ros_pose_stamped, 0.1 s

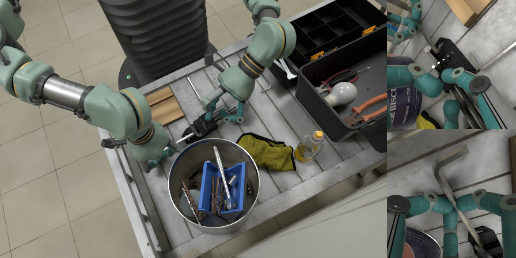R 580 -189 13, 0 4 -100, -62 79 3, 3, tips 0 -7 133, 12 8 133, -6 2 132. L 549 -32 32, 9 -78 -62, -93 16 -33, 13, tips 0 -6 143, 16 -10 108, -16 -10 108. Base. Camera 859 -147 643, -43 9 -90, 44 89 -12
right_pose: {position: {x: 0.5801, y: -0.1890, z: 0.0132}, orientation: {x: -0.326, y: 0.945, z: 0.020, w: 0.004}}
right_gripper: {position: 0.0025}
right_thumb: {thumb_x: 0.0000, thumb_y: -0.0070, thumb_z: 0.1326}
right_index: {index_x: 0.0121, index_y: 0.0079, index_z: 0.1328}
right_middle: {middle_x: -0.0061, middle_y: 0.0017, middle_z: 0.1324}
left_pose: {position: {x: 0.5490, y: -0.0317, z: 0.0322}, orientation: {x: 0.526, y: -0.731, z: 0.381, w: 0.211}}
left_gripper: {position: 0.0132}
left_thumb: {thumb_x: 0.0000, thumb_y: -0.0057, thumb_z: 0.1431}
left_index: {index_x: 0.0164, index_y: -0.0096, index_z: 0.1085}
left_middle: {middle_x: -0.0165, middle_y: -0.0095, middle_z: 0.1082}
base: {forward: 0.0000, left: 0.0000, turn_left: 0.000}

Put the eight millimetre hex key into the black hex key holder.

right_pose: {position: {x: 0.5812, y: -0.1884, z: 0.0123}, orientation: {x: -0.326, y: 0.945, z: 0.020, w: 0.005}}
right_gripper: {position: 0.0006}
right_thumb: {thumb_x: 0.0000, thumb_y: 0.0051, thumb_z: 0.1226}
right_index: {index_x: -0.0053, index_y: -0.0029, index_z: 0.1183}
right_middle: {middle_x: 0.0109, middle_y: -0.0068, middle_z: 0.1162}
left_pose: {position: {x: 0.5507, y: -0.0305, z: 0.0240}, orientation: {x: 0.530, y: -0.731, z: 0.376, w: 0.209}}
left_gripper: {position: 0.0137}
left_thumb: {thumb_x: 0.0000, thumb_y: 0.0071, thumb_z: 0.1499}
left_index: {index_x: 0.0165, index_y: -0.0103, index_z: 0.1083}
left_middle: {middle_x: -0.0164, middle_y: -0.0096, middle_z: 0.1078}
base: {forward: 0.0002, left: 0.0001, turn_left: 0.000}
